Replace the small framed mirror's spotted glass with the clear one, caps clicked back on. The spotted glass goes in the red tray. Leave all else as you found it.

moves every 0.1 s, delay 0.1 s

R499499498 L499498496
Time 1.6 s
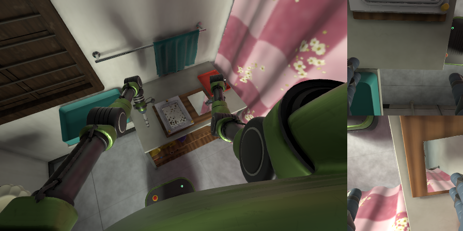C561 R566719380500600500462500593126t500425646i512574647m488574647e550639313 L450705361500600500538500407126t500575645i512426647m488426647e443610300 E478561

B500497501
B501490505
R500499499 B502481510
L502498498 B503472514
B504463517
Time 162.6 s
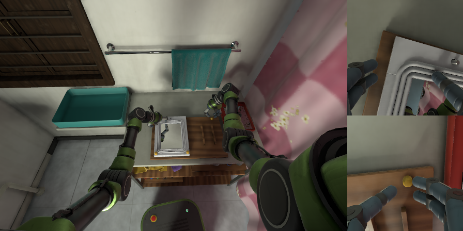C555 R562706396507600501600493504022t500480645i512519647m488519646e560634312 L472707381511594533597482519080t500549646i512452646m488452647e444646273 E489554

hold
L500508498499500502500t500499500
hold
hold
R502507500t500502500i500498500m500498500 Lt500498501
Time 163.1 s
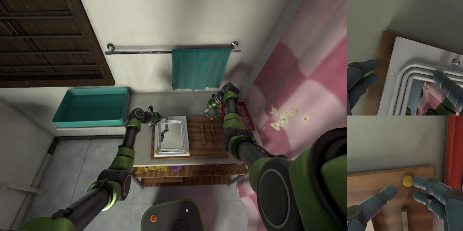C555 R562706396507600501600493504022t500480645i512519647m488519646e560634313 L472708381513593534596480518081t500550645i512452646m488452647e443646274 E489554

R503515500t500504499i500497499
R503520500t500502500i500498500 Lt500497501
R502519500t500504499i500496499m500497499
R501513500t500499500i500501500m500501500 Lt500497501
Ri500500501m500500501
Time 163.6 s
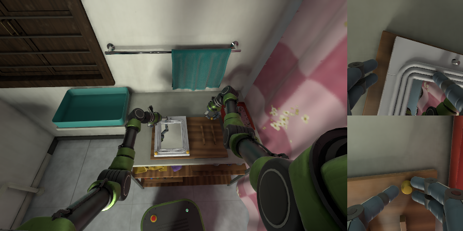C555 R563712396507600500600493504016t500483645i512516646m488516646e561632315 L472708381513593534596480518081t500550645i512452646m488452647e443646274 E489554

Rt500499501i500501501m500501501
Rt500502501i500497500m500497500 Lt500497501
Ri500494500m500495500
Rt500503501m500495500
Rt500504500i500495500m500495500 Lt500496502
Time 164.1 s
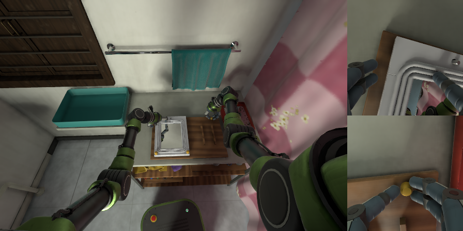C555 R563712397507600501600493504013t500484645i512514647m488514647e561631316 L472708381513593534596480518081t500550645i512452646m488452647e444646274 E489554

Rt500499500i500494500m500494500
Rt500503499i500497499m500497499
Rt500509496i500493497m500494497 Lt500496501
Rt500516494i500490495m500491495
R500500499t500517493i500489495m500490495 Lt500496500
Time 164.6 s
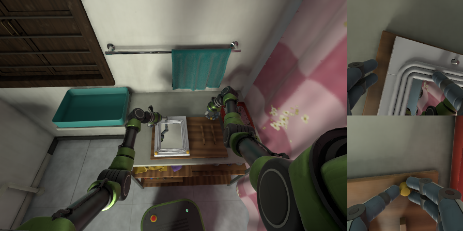C555 R563712397507600501600493504008t500485645i512510647m488511646e561631316 L472707381513593534596480518080t500550646i512452646m488452647e443645274 E489554

R500488499
R500473499i500489495m500489496
R498459500t500514494m500489495
R492454499500499500500 Lt500496501
R475461498499497500500
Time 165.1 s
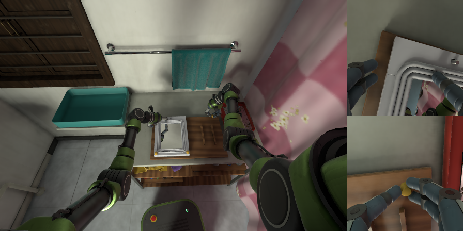C555 R562702397507600501600493504007t500487644i512510647m488511646e560634312 L472707381513593534596480518080t500549646i512452646m488452647e443646274 E489554

R456471497499495500500
R440483495499493500500
R432490495500492500500
R429494495500491500500
R428496495500491500500 Lt500496500
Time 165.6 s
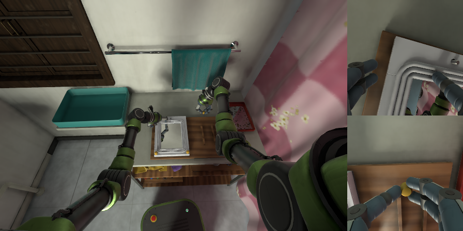C555 R540694395507600501599493514007t500487644i512510646m488511646e551637310 L472707381513593534596480518080t500549646i512452646m488452647e443646274 E489554

R428496495500491500500
R428496495500491500500
R428496495500491501500
R429496495500490501500
R430496496500491501500
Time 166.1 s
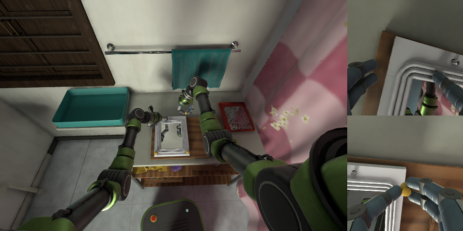C555 R510692393507600502596493527007t500487644i512510646m488511646e539635311 L472708381513593534596480518080t500549645i512452646m488452647e444646274 E489554

R435497496500491500500 Lt500495501
R450504496
R468511497500496500500
R485512498
Lt500495502
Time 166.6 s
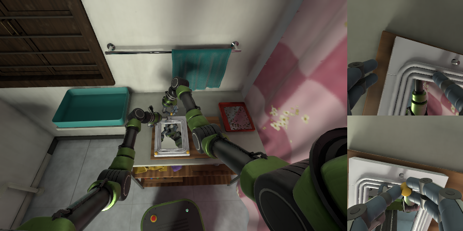C555 R491694392507600502593492535007t500487644i512510646m488511646e530631314 L472708381513593534596480518081t500550645i512452646m488452647e444646274 E489554

hold
R500501500 Lt500494502
hold
R500500500 Lt500495501
R500505500
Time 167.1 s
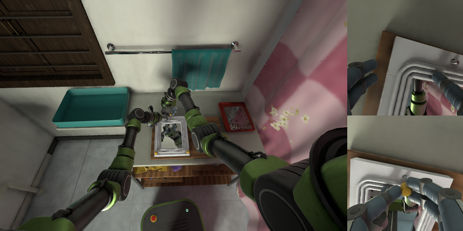C555 R491695392507600502593493535007t500487644i512510646m488511646e530630314 L472707381513593534596480518080t500549646i512452646m488452647e444646274 E489554

R500513500 Lt500495500
R500520500
R500521500
R500519500 Lt500494500
R501516500
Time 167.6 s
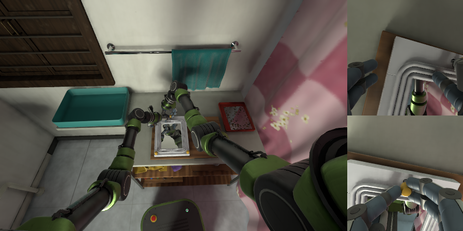C555 R491702392507600502593493535007t500487644i512510646m488511646e529629316 L472708381513593534596480518080t500549646i512452646m488452647e444646274 E489554

R501512499
R501507499
Ri500488494m500489496
hold
Lt500495501
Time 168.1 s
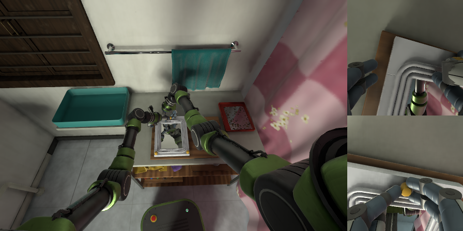C555 R491705392507600502593493535007t500487644i512510646m488511646e529629316 L472708381513593534596480518080t500549645i512452646m488452647e444646274 E489554

hold
Rt500510496i500491496m500491497
Rt500503499i500497499m500497499
Rt500499500i500501500m500501500
R499497500t500498500i500502500m500502500
R500493500t500497500i500503500m500503500
R500493499t500496500i500503500m500504500
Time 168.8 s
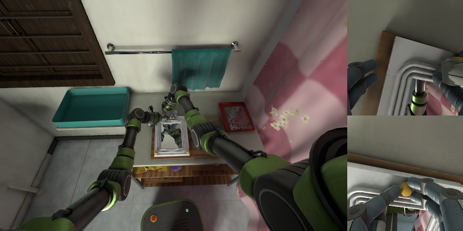C555 R491705392507600502593493535011t500485645i512513647m488513647e529629316 L472708381513593534596480518080t500549645i512452646m488452647e444646274 E489554

R500495499i500503500
Rt500499500i500504500m500503500
Rt500499500
Rt500499501i500503500m500502500
Rt500498501 Lt500494501
Rt500501500i500499500m500498500
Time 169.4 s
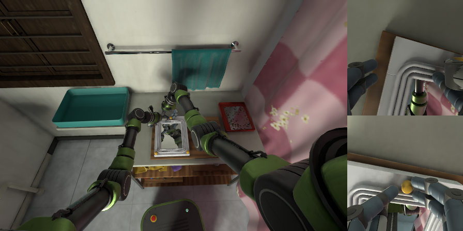C555 R491703392507600502593493535020t500481645i512518646m488518647e529629316 L472708381513593534596480518080t500549645i512452646m488452647e444646274 E489554

Rt500504499i500495499m500495499
R501500499t500505500i500495500m500495500
Ri500496500m500495500
Rt500503501i500496501m500496501
Rt500504500i500496500m500495500
Rt500505500i500495500m500495500
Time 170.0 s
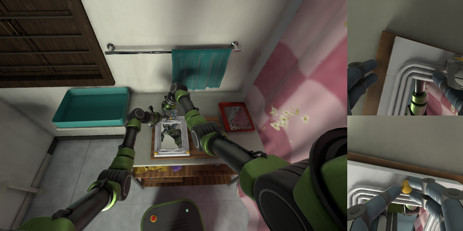C555 R491703392507600502593493535010t500486646i512513647m488512647e529629315 L472708381513593534596480518080t500549645i512452646m488452647e444646274 E489554

Rt500505500i500495500m500494500
Rt500501500i500499500m500498500
Rt500504498i500497499m500496498
Rt500506497i500496498m500495497
Rt500508497i500494498m500494497
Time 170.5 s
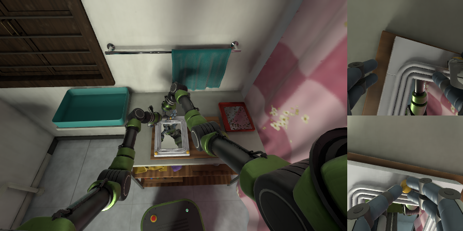C555 R491703392507600502593493535005t500488646i512510647m488510648e529629316 L472708381513593534596480518080t500549645i512452646m488452647e444646274 E489554

Ri500495498
Rt500506498
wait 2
R500503500
R500506499 Lt500493501
R500509499
R500511499
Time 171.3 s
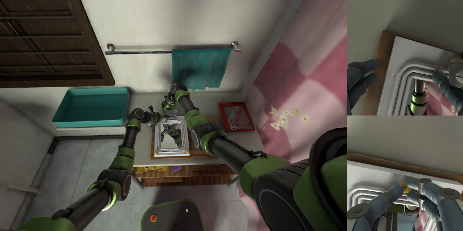C555 R491704392507600503593493535003t500489645i512510646m488509646e529629316 L472708382513593534596480518080t500549646i512452646m488452647e444646274 E489554

R500514499
R501516499 Lt500494501
hold
hold
hold
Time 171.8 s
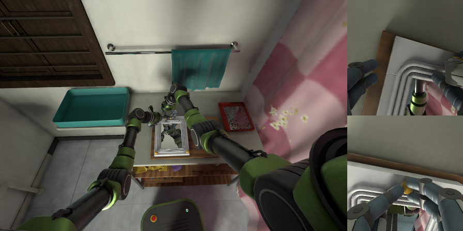C554 R491704393507600503593492535003t500490645i512510646m488510646e529628318 L472708383512593534596480519080t500549646i512452646m488452647e444645276 E489554

hold
R501511499 Lt500494500
R501507499
R501504499
R501501499t500504499i500496499m500495499
R501501499t500501500i500499500m500498500
Rt500499500i500501500m500501500
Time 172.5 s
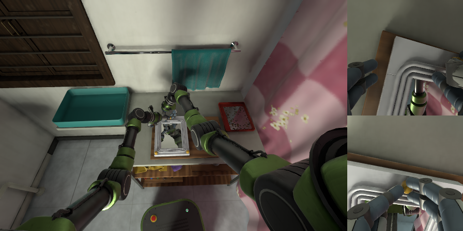C555 R491704392507600503593493535003t500489645i512510646m488510646e529629316 L472707382513593534596480518080t500549645i512452646m488452647e444645275 E489554

Rt500498500i500502500m500503500
Rt500496500i500504500m500504500
Rt500495500i500505500m500505500
Rt500492500i500508500m500509500
Rt500495500i500508501m500509501
